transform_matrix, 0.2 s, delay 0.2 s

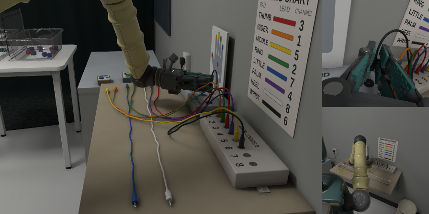R 904 -209 905, 56 -83 -1, -83 -56 -1, 10. Base. Camera 242 -920 1219, 52 76 -38, 83 -56 0
matrix: -0.005 -0.830 0.558 0.904 -0.010 -0.558 -0.830 -0.209 1.000 -0.010 -0.005 0.905; gripper: 0.010
base: 0.000 0.000 0.000

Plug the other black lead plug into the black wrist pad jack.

matrix: 0.001 -0.830 0.557 0.900 -0.004 -0.557 -0.830 -0.211 1.000 -0.001 -0.003 0.887; gripper: 0.000
